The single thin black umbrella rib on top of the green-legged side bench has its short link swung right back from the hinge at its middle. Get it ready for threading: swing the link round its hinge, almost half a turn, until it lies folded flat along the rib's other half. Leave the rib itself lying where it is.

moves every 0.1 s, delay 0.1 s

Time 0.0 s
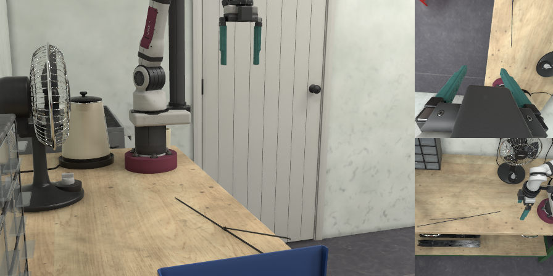C511 R523514558500600500405500470080

hold
R502506489499500499500
R505515473497499499497
R507522458495498498500
R509526450493498497500
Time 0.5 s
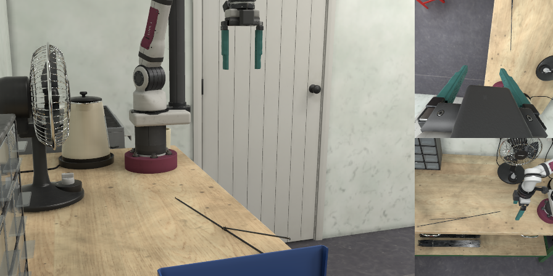C511 R524519549502600497405501469077

R510528448492498496500
R510529447491498496497
R509529446491498496500
R509528447491498496500
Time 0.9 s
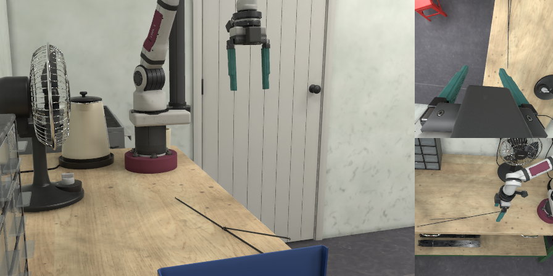C511 R528531528506599488406502466074

R510529447490498496500
R510529447490497496500
R509529447490497495500
R509530446489497495496
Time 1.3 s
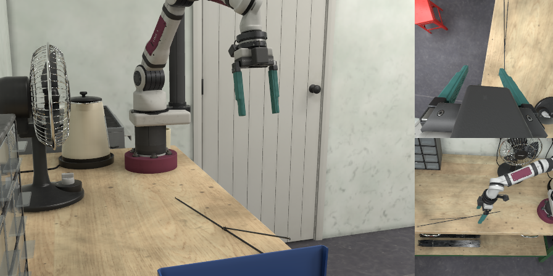C511 R531542509511597478407502463074

R509530447488498495500
R510530447488497495500
R510531448488497494500
R509532448487497494497
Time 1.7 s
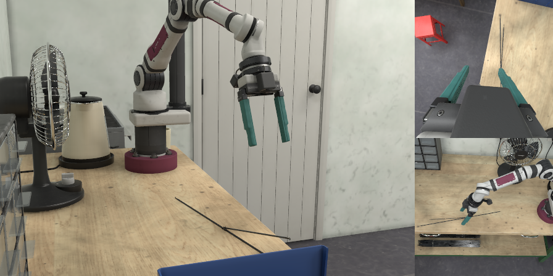C511 R535554488518592466409502459070

R508532448486497494500
R509532449485496493500
R508533451484496493500
R508533454483496492500
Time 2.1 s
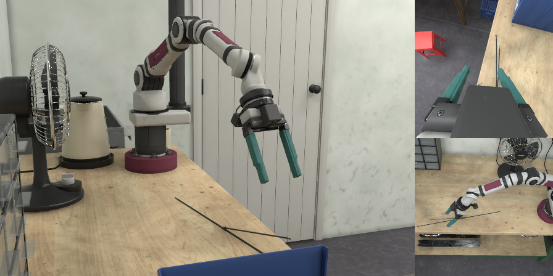C511 R538568467527583452411502454067

R506531461485496493500
R504527469488497495500
R502518480492498497500
R501508491
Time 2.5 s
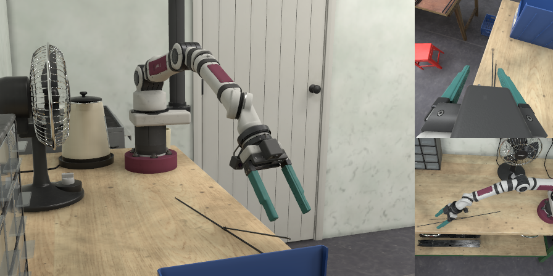C511 R540580453535572440414500450067

R500501497498500499500
hold
R500500500499500499487
R497500496499500499500
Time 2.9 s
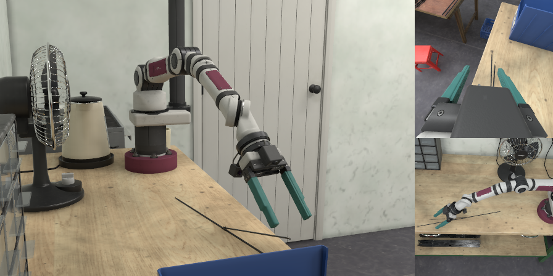C511 R540581452536570438414500449067

R490500490497500498476
R487502485496500498500
R490505482495501497487
R497507483495500497500
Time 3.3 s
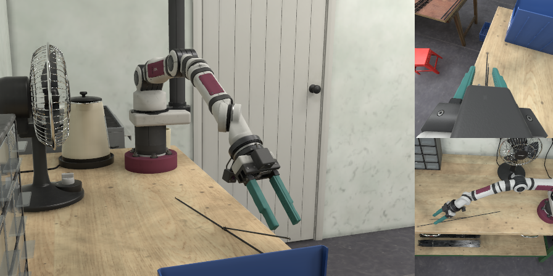C511 R536581447538566435414500449033

R501507486495500497486
R503507489
R504506492
R503504496
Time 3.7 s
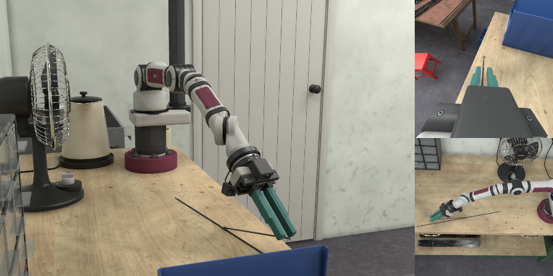C511 R537584442540562432414500449014

hold
hold
R500500500499500500486
hold
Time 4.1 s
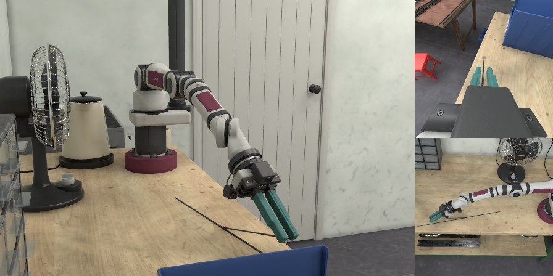C511 R537585441540562432414500449014

R500500500500500500500
hold
hold
R500500500
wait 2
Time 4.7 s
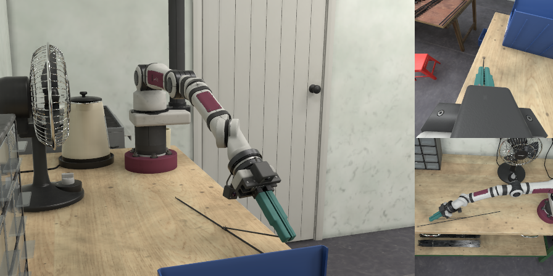C511 R537585441540561432414500449002

R500500500500500500509
hold
R501497501498500502500
R502492503495500504509
R501481509493500505509
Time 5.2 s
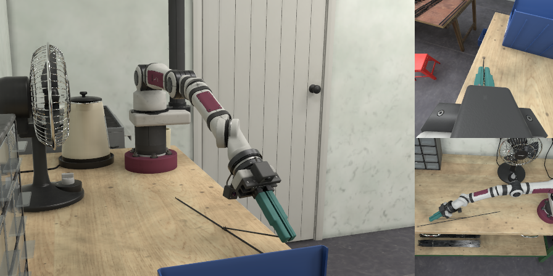C511 R537584441540561431414499449002

R500473514493500505509
R500474514495500503509
R497481510497500501509
R496486507
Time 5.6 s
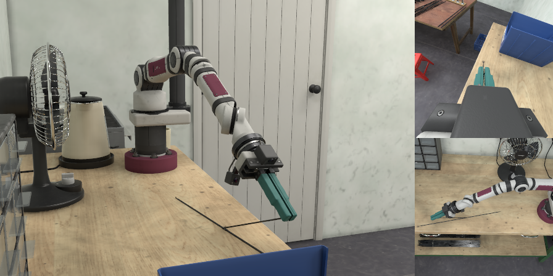C511 R538575446536556426414489450003

R497487507499500499509
R497487508
R497486508499499498500
R491479513499499496500
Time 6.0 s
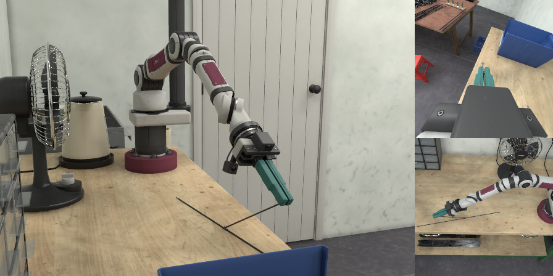C511 R536570449536554424414489451003

R484469520498499493500
R479466526496499490500
R477470526493499487509
R478476525489499487500
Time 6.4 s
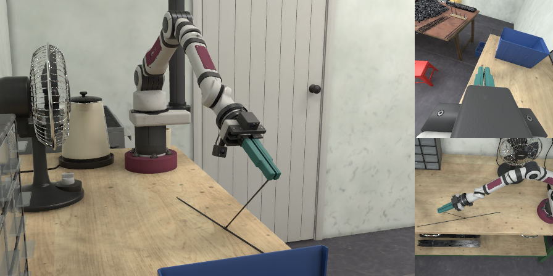C511 R531559456542548422414494450003

R480480524487499488500
R482483524485500489500
R483486525484500490500
R484489525484500491500
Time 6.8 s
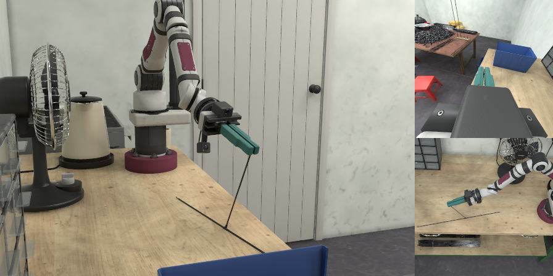C511 R522549468549523416414501449003

R484492524485500491500
R484495526486500492500
R483498528486500492509
R480504532
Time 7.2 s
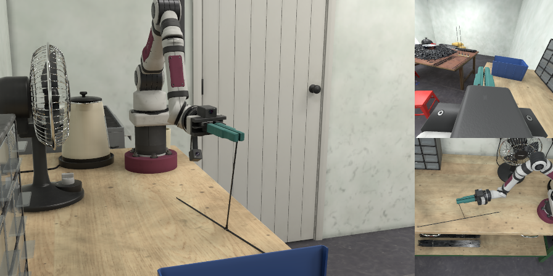C511 R516546478551502414414500449003

R477509536498501499509
R478512534506501504500
R481512529512500507500
R484511523516500510500
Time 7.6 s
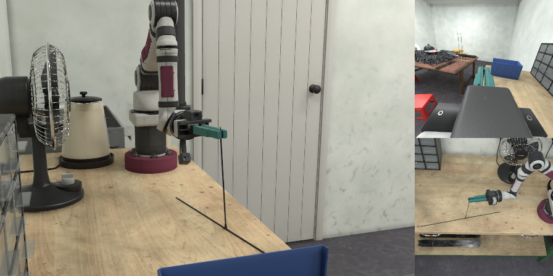C511 R508548492550498414414501450003

R487511520517500511500
R489511519517500512500
R491512519517500512500
R492512518517500512500
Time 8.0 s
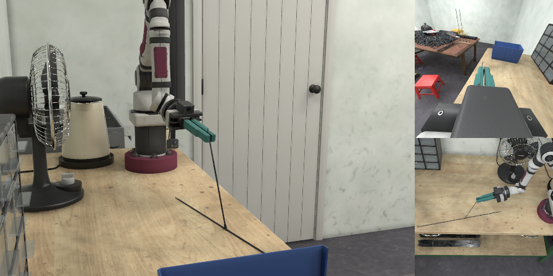C511 R502553502549527417414500449003

R493512518516501513500
R494512518516501513500
R495513518516501514500
R495514517516501514500
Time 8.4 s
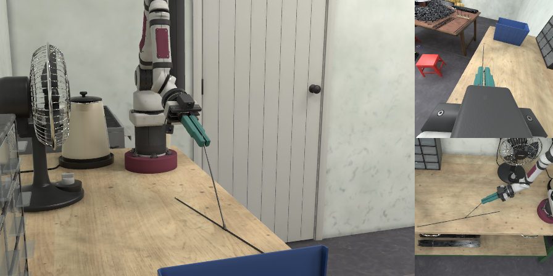C511 R500557509542550424414497450003

R495514516515501513500
R494515515516501513500
R492516514516502512500
R492516513517502511500
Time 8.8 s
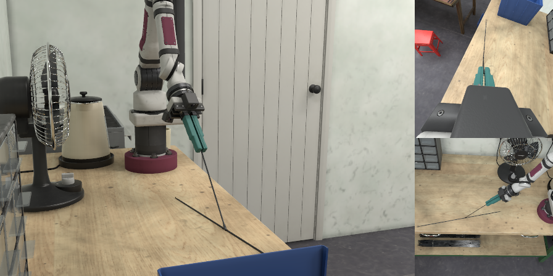C511 R497564516528574439414491450003

R490517512518502509500
R488519511518502508500
R486521511519502506500
R487523511519501504500
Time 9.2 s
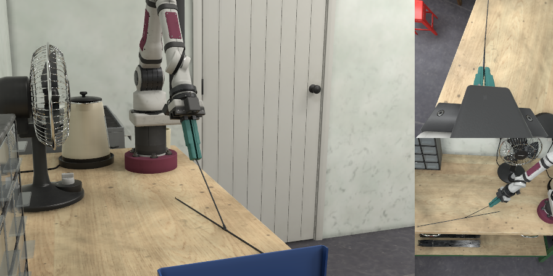C511 R494570520518588455414492450003

R489524511517500504500
R490523509514500504500
R492521507511500504500
R495515505507500503500
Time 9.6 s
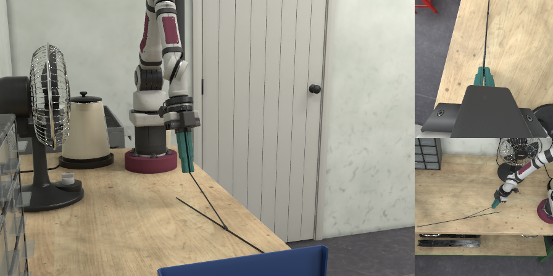C511 R489580525512597479414500449003

R497507503503500502500
R499501501
hold
hold
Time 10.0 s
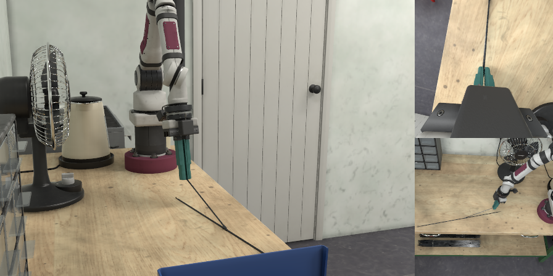C511 R488583526510598484414500449003

R499506501502500501500
R498514504504500503500
R497521506506501505500
R497524506507501506500
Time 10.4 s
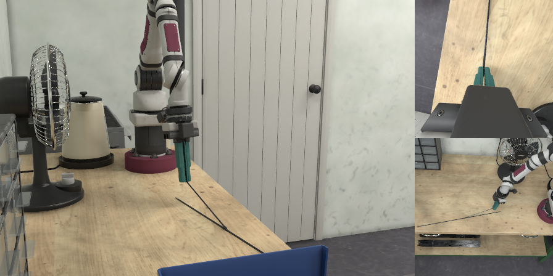C511 R487586527508599487414500449003

R498523505507500505500
R499520504506500504500
R499515502505500503500
R499511501503500502500
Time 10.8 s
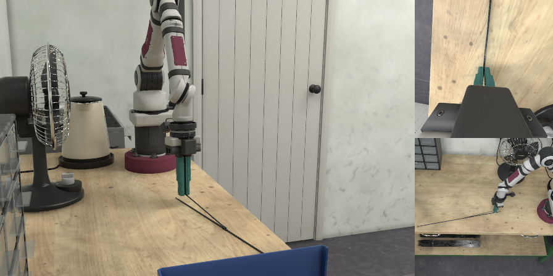C511 R486596529500600497414499450003

R499507501502500501500
hold
hold
R500500500500500500511
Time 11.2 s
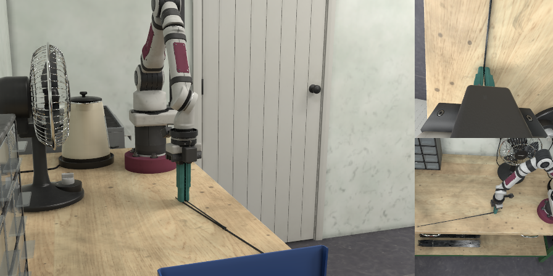C511 R486598529499600500414499450003

hold
hold
hold
R500500500500500500533
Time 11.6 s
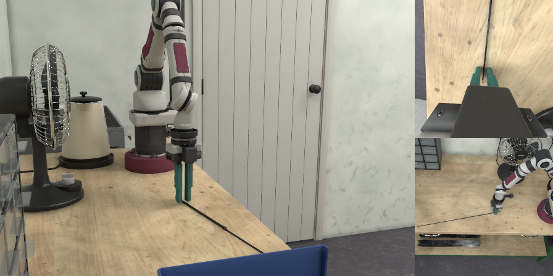C511 R486598529499600500414499450014

R500492500
R501479499500500500540
R501466498500500500538
R501458496
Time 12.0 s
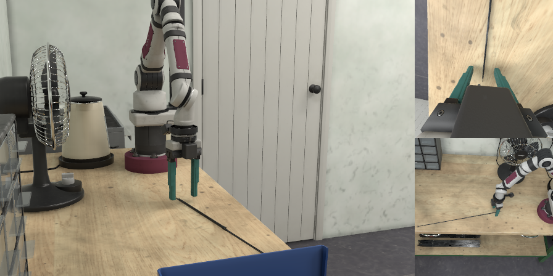C511 R486594529499600500414499450057

R501456495
R502460495
R502473496
R501488498
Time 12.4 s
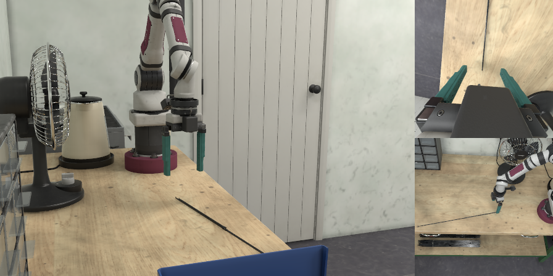C511 R487577527499600499414499450080

hold
R500500500
hold
hold
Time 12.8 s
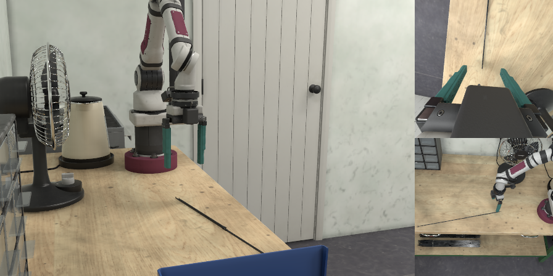C511 R487574527499600500414499450080

hold
hold
hold
hold
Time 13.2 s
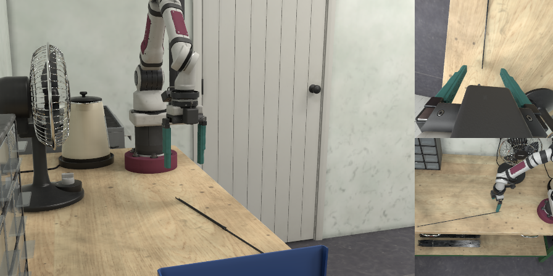C511 R487574527499600500414499450080

hold
hold
hold
hold
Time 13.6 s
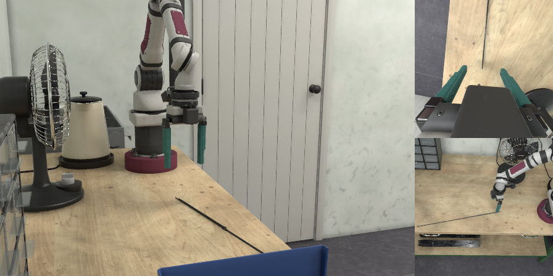C511 R487574527499600500414499450080

done
